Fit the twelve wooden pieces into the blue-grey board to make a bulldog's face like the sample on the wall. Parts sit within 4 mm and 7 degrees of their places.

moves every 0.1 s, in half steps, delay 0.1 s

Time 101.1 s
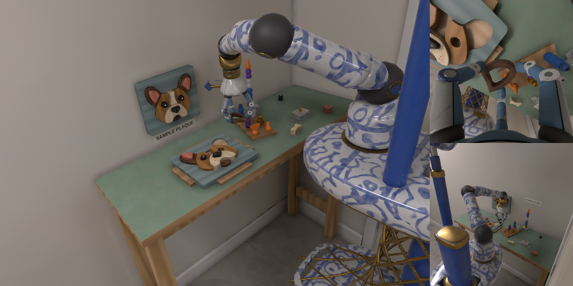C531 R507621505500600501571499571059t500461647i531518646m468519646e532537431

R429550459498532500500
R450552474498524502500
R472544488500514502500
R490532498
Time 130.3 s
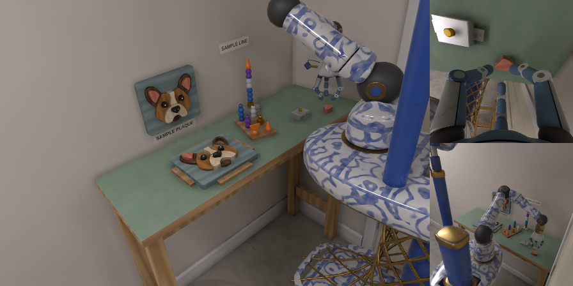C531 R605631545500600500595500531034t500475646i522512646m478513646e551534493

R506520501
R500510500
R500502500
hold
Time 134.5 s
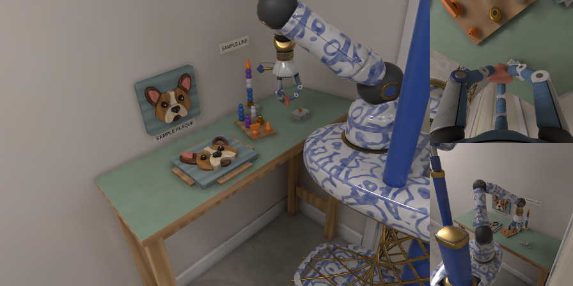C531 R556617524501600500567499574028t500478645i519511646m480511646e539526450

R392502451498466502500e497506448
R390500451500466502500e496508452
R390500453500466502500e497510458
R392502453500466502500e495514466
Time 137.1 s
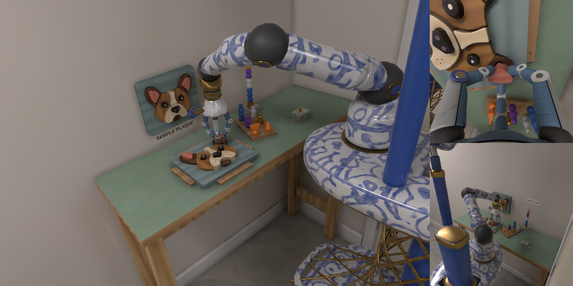C531 R491634497500600500502500600028t500478645i519511646m480511646e529542431

R500510500
R500508500
R502506500
R502504500
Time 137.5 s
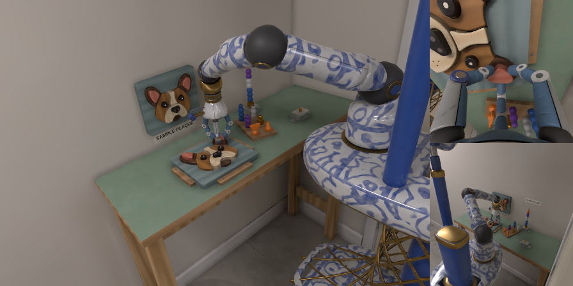C531 R491636497500600500501500600028t500478645i519511646m480511646e529543431

R500502500
hold
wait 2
Rt500503500i496498499m504498499
Rt500499500i499500500m501500500
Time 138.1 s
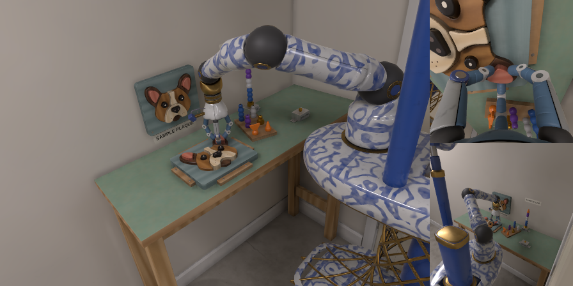C531 R491637497500600500502500600029t500478645i519511646m480511646e529543431

Ri501500500m499500500
Rt500498500i501501500m499501500
Rt500498500i502501500m498501500
Rt500497500i502502500m498502500
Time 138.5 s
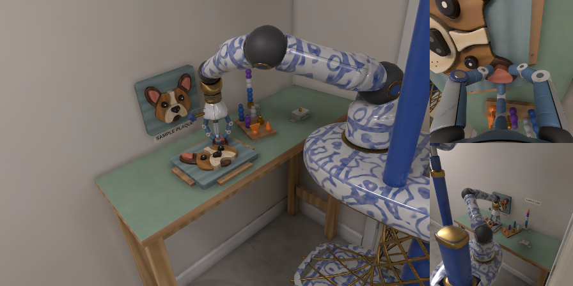C531 R491637497500600500502500600032t500476646i521511646m478512646e529543431

Rt500491500i508505500m492504500
Rt500491500i508505500m492504500
Ri507504500
Rm497502500
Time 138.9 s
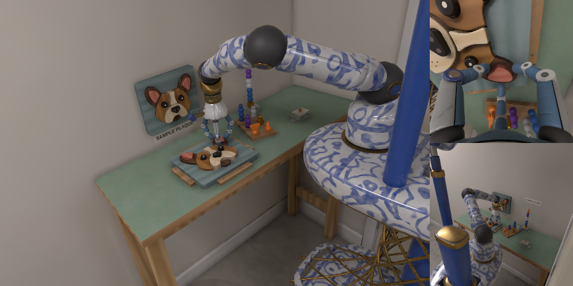C531 R491637497500600500502500600048t500467646i527516646m472516646e529543432

hold
Rt500499500i501501500m499501500
R500496498
R499490496
R491470484
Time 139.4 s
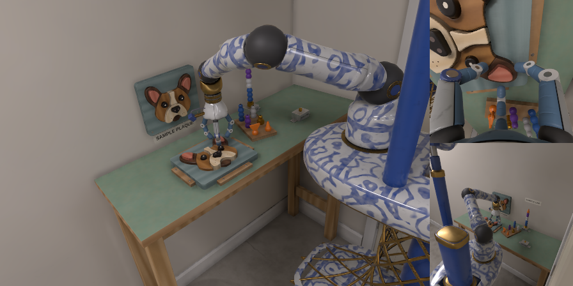C531 R491636496500600500502500600054t500465646i530517646m470517646e529543431

R483446467e516480473
R475426447e523474462
R467414429e530470458
R462416422e530474458
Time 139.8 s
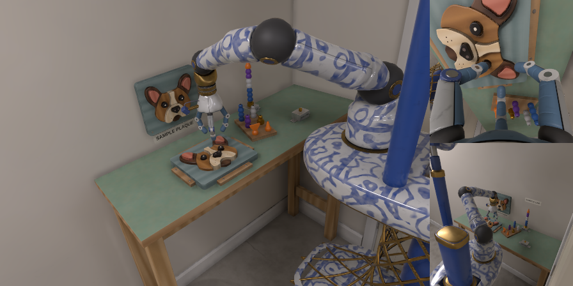C531 R487624488500600500502500600054t500465646i530518646m469518646e532539426

R464432422e525484463
R468454431e517492471
R475478447498498500500e508498481
R485492468
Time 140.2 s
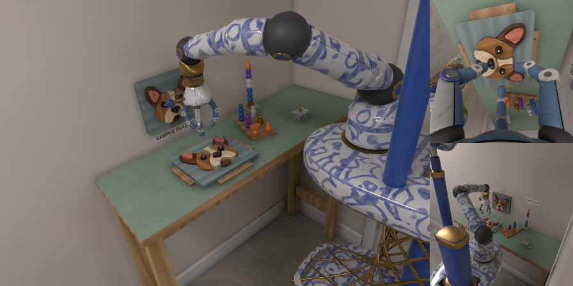C531 R480611473500600501501499600054t500465646i530518646m469518646e538535418

R493498486
R497500495
hold
hold
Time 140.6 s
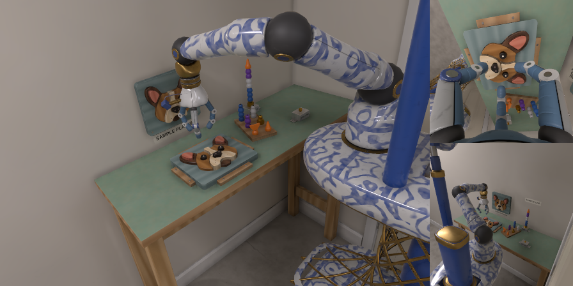C531 R478611469500600500501500600054t500465646i530518646m469518646e538535416

hold
hold
hold
hold
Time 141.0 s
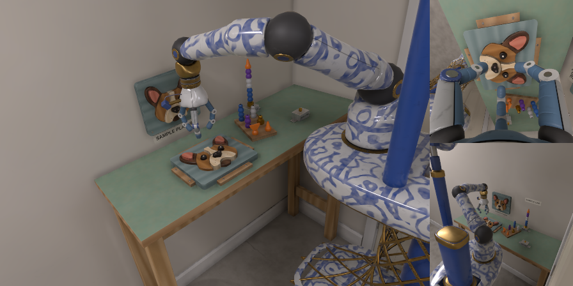C531 R478611470500600500501500600054t500465646i530518646m469518646e538535416

hold
hold
hold
hold
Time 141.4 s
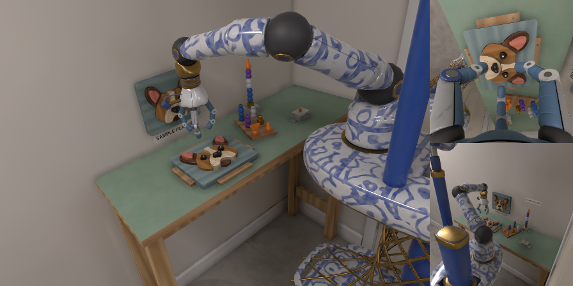C531 R478611470500600500501500600054t500465646i530518646m469518646e538535416

done
